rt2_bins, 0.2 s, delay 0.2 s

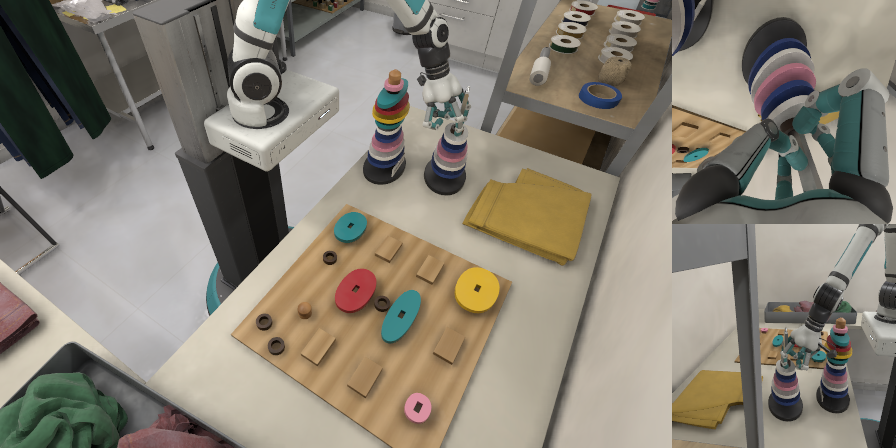R 455 322 173, 39 0 -92, 92 4 39, 47, tips 0 27 100, 26 -8 108, 19 21 146, -23 33 149, -26 -8 108. Base. Camera 719 -626 842, -37 54 -76, 83 56 0

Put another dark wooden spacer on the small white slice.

0 128 128 128 128 128 128 153 128 129 128 128 128 128 146 136 133 107 144 134 128 128 128 128 128 128
